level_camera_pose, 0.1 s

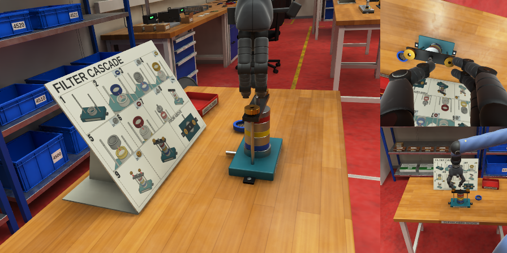R 115 207 652, 0 100 0, -22 0 -98, 38, tips 0 -31 177, 15 29 178, -15 29 178. Base. Camera 1254, -4 41 91, 100 9 0
R529552413500600500478500402038t500500500i500500500m500500500 B500500500

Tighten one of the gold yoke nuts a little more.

R530552417500600500519500402038
